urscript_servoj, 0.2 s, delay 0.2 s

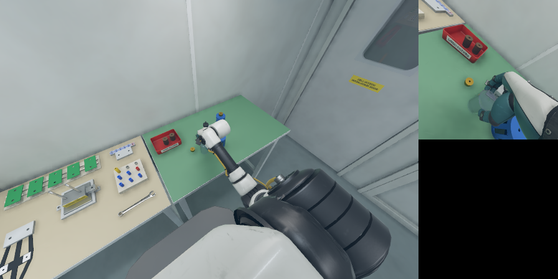R joints 7 16 105 16 -74 0, 478 -298 71, 0 0 -100, 100 7 0, 45, tips 15 17 124, 24 77 125, 6 78 125, -10 40 63, -21 40 56. Torso joints 453. Base. Head -34 50. Camera 54 -47 701, 53 -36 -77, -56 -83 0
servoj([0.1202, 0.2712, 1.8381, 0.2841, -1.3002, 0.0070])
rq_move(135)
set_thumb([0.015, 0.017, 0.124])
set_index([0.024, 0.077, 0.125])
set_middle([0.006, 0.078, 0.125])
set_ring([-0.010, 0.040, 0.063])
set_little([-0.021, 0.040, 0.056])
set_torso([0.453])
set_base([0.000, 0.000, 0.0000])
set_head([-0.5971, 0.8736])

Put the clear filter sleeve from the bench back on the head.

servoj([0.2005, 0.3271, 1.9270, 0.3356, -1.4594, 0.0531])
rq_move(174)
set_thumb([0.016, 0.034, 0.121])
set_index([0.023, 0.067, 0.124])
set_middle([0.006, 0.069, 0.123])
set_ring([-0.010, 0.040, 0.059])
set_little([-0.021, 0.040, 0.054])
set_base([0.000, 0.000, 0.0001])
